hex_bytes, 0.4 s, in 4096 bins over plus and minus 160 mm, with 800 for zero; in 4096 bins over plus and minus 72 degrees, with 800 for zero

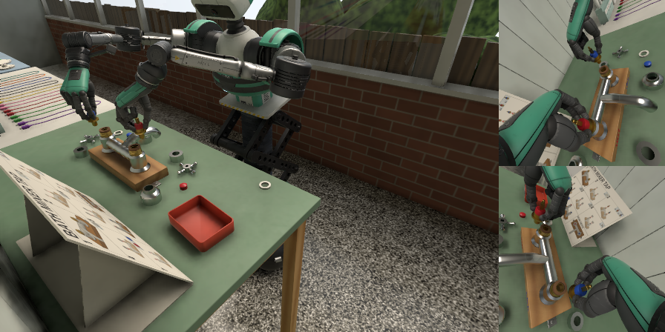R -509 373 862, 0 100 1, 6 1 -100, 15, tips 15 31 124, 24 61 125, 6 62 125, -10 41 58, -21 40 52. L -328 370 762, 0 100 -1, 100 0 7, 16, tips 15 -30 124, 23 -61 125, 6 -61 125, -10 -40 59, -21 -40 53. Base. Camera 1380, -2 56 83, 100 4 0

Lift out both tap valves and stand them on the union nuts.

4C57549D7800800800FF88008008008008008008008008007FC8107F57FA8107F0A2DA829FC8018087FFFE78008008007FF8107FE8008008008037F67F47FA7F47F0800800800
